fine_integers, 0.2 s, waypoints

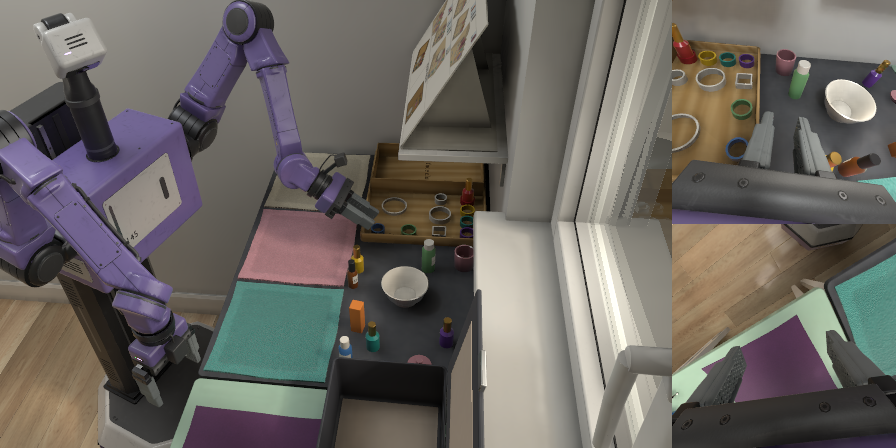R 427 -284 889, 0 0 -100, 0 100 0, 94. L 532 275 864, 84 15 -53, 18 -98 0, 26. Base. Camera 1075 -710 1829, -41 63 -66, 87 49 -7
42685,-28428,88935,1,-31413,15,9400,53182,27518,86351,-26605,-2349,-14775,2599,0,0,0

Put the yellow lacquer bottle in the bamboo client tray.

42695,-28449,88922,0,-31417,0,9400,50781,22542,86284,-26950,-1630,-14922,2599,-7,0,5
